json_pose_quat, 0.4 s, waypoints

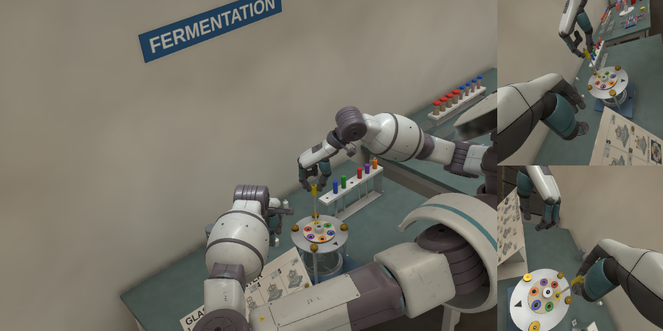R 642 10 356, 3 0 -100, 71 71 2, 3, tips 24 43 153, 26 75 155, 9 56 78. L 580 243 332, 0 1 -100, -67 74 1, 30, tips 22 -33 153, 34 -84 155, 9 -83 154. Base. Camera -386 929 1378, 70 -46 -55, -61 -78 -12
{"right": {"position": [0.642, 0.010, 0.356], "rotation": [0.014, 0.382, 0.924, 0.006], "gripper": 0.003, "thumb": [0.024, 0.043, 0.153], "index": [0.026, 0.075, 0.155], "middle": [0.009, 0.056, 0.078]}, "left": {"position": [0.580, 0.243, 0.332], "rotation": [0.002, -0.361, 0.932, 0.004], "gripper": 0.030, "thumb": [0.022, -0.033, 0.153], "index": [0.034, -0.084, 0.155], "middle": [0.009, -0.083, 0.154]}, "base": [0.000, 0.000, 0.000]}

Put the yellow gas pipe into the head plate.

{"right": {"position": [0.643, 0.010, 0.289], "rotation": [0.017, 0.382, 0.924, 0.002], "gripper": 0.000, "thumb": [0.026, 0.064, 0.145], "index": [0.028, 0.055, 0.147]}, "left": {"gripper": 0.031, "thumb": [0.021, -0.033, 0.153], "index": [0.033, -0.084, 0.155]}}
